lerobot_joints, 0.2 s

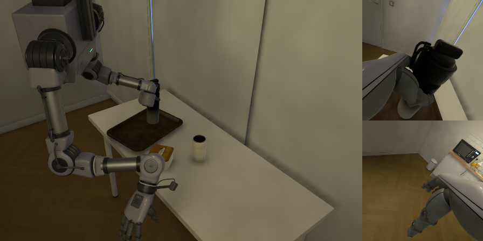R joints -1 16 96 -21 -107 114, 356 -473 1016, 9 -5 -99, -47 -88 0, 96, tips 15 -12 123, 26 105 124, 5 106 125, -16 106 122, -40 102 103. L joints -19 22 96 141 95 -6, 249 515 940, 43 69 -58, 85 -53 0, 67, tips 15 -11 125, 25 -93 127, 5 -91 125, -15 -90 121, -37 -90 109. Torso joints 681. Base. Camera 511 -1158 1923, -5 83 -56, 100 6 0
{"right_j1.pos": -0.8, "right_j2.pos": 15.5, "right_j3.pos": 96.5, "right_j4.pos": -20.6, "right_j5.pos": -107.4, "right_j6.pos": 114.1, "right_grip.pos": 100, "right_thumb_x.pos": 15.0, "right_thumb_y.pos": -12.1, "right_thumb_z.pos": 123.1, "right_index_x.pos": 25.9, "right_index_y.pos": 105.4, "right_index_z.pos": 124.4, "right_middle_x.pos": 5.0, "right_middle_y.pos": 106.3, "right_middle_z.pos": 125.3, "right_ring_x.pos": -16.1, "right_ring_y.pos": 106.2, "right_ring_z.pos": 121.7, "right_little_x.pos": -39.7, "right_little_y.pos": 102.0, "right_little_z.pos": 103.2, "left_j1.pos": -18.7, "left_j2.pos": 21.7, "left_j3.pos": 96.4, "left_j4.pos": 141.2, "left_j5.pos": 95.2, "left_j6.pos": -6.0, "left_grip.pos": 69, "left_thumb_x.pos": 15.0, "left_thumb_y.pos": -10.5, "left_thumb_z.pos": 124.6, "left_index_x.pos": 24.7, "left_index_y.pos": -93.0, "left_index_z.pos": 127.5, "left_middle_x.pos": 5.0, "left_middle_y.pos": -91.2, "left_middle_z.pos": 125.2, "left_ring_x.pos": -14.6, "left_ring_y.pos": -89.7, "left_ring_z.pos": 121.5, "left_little_x.pos": -37.0, "left_little_y.pos": -89.7, "left_little_z.pos": 108.8, "t1.pos": 680.6, "forward.pos": 0.0, "left.pos": 0.0, "turn_left.pos": 0.0}

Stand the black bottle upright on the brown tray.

{"right_j1.pos": -0.7, "right_j2.pos": 15.4, "right_j3.pos": 96.4, "right_j4.pos": -20.8, "right_j5.pos": -107.4, "right_j6.pos": 114.1, "right_grip.pos": 100, "right_thumb_x.pos": 15.0, "right_thumb_y.pos": -12.0, "right_thumb_z.pos": 123.1, "right_index_x.pos": 25.9, "right_index_y.pos": 105.4, "right_index_z.pos": 124.4, "right_middle_x.pos": 5.0, "right_middle_y.pos": 106.3, "right_middle_z.pos": 125.3, "right_ring_x.pos": -16.1, "right_ring_y.pos": 106.2, "right_ring_z.pos": 121.8, "right_little_x.pos": -39.7, "right_little_y.pos": 102.0, "right_little_z.pos": 103.2, "left_j1.pos": -17.4, "left_j2.pos": 20.8, "left_j3.pos": 90.4, "left_j4.pos": 141.2, "left_j5.pos": 92.9, "left_j6.pos": -2.7, "left_grip.pos": 54, "left_thumb_x.pos": 18.7, "left_thumb_y.pos": -41.9, "left_thumb_z.pos": 118.5, "left_index_x.pos": 25.6, "left_index_y.pos": -86.6, "left_index_z.pos": 128.5, "left_middle_x.pos": 5.0, "left_middle_y.pos": -76.0, "left_middle_z.pos": 123.2, "left_ring_x.pos": -15.6, "left_ring_y.pos": -84.7, "left_ring_z.pos": 121.5, "left_little_x.pos": -37.2, "left_little_y.pos": -89.7, "left_little_z.pos": 109.1, "t1.pos": 680.8, "forward.pos": 0.0, "left.pos": 0.0, "turn_left.pos": 0.0}
